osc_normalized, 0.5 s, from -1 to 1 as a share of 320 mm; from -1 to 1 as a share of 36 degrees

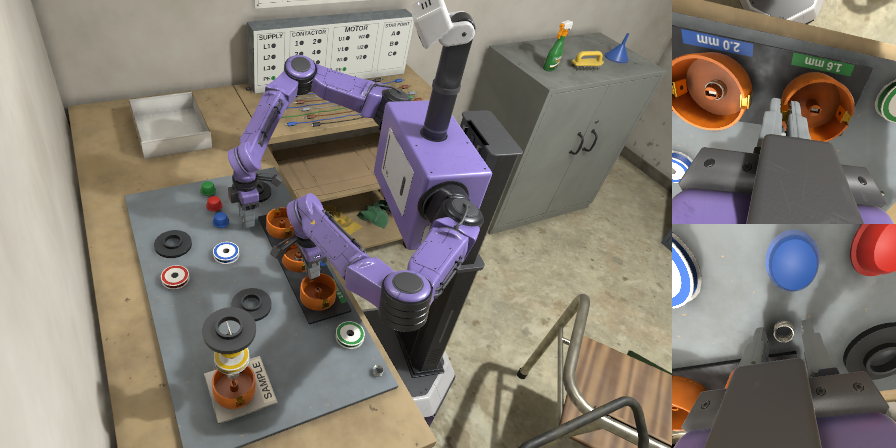R 513 -116 36, 0 0 -100, 20 -98 0, 42. L 369 146 75, -13 -2 -99, -20 98 0, 11. Base. Camera 594 1008 1078, -22 -70 -68, -97 22 9

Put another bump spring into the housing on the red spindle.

[-0.003, 0.000, -0.025, 0.000, 0.000, 0.000, 0.97, 0.000, 0.000, -0.038, 0.000, 0.000, 0.000, 1.00, 0.000, 0.000, 0.000]
